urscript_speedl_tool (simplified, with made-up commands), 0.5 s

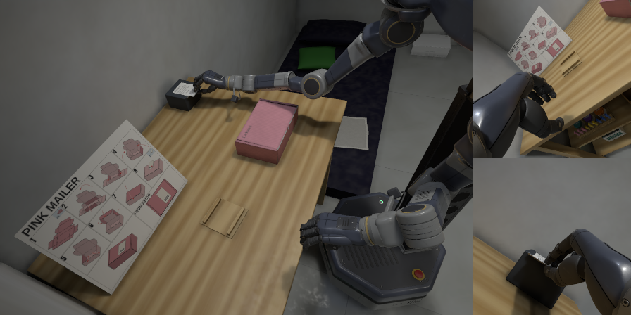R -276 751 1045, -82 55 15, -55 -83 10, 0, tips 15 39 124, 21 52 126, 4 53 124, -13 50 122, -28 50 110. L 110 707 310, -34 94 -4, 86 30 -41, 40, tips 15 -20 124, 21 -74 125, 4 -75 125, -12 -75 121, -27 -77 109. Base. Camera 1613, -10 76 65, 99 14 0

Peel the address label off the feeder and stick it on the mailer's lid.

right: speedl(in_tool([-0.004, 0.041, -0.018, 0.10, 0.02, 0.02]), a=5)
right: rq_move(255)
right: set_thumb([0.000, 0.000, 0.000])
right: set_index([0.000, 0.000, 0.000])
right: set_middle([0.000, 0.000, 0.000])
right: set_ring([0.000, 0.000, 0.000])
right: set_little([0.000, 0.000, 0.000])
left: speedl(in_tool([0.000, 0.000, 0.000, 0.00, 0.00, 0.00]), a=5)
left: rq_move(150)
left: set_thumb([0.000, 0.000, 0.000])
left: set_index([0.000, 0.000, 0.000])
left: set_middle([0.000, 0.000, 0.000])
left: set_ring([0.000, 0.000, 0.000])
left: set_little([0.000, 0.000, 0.000])
set_base([0.000, 0.000, 0.000])
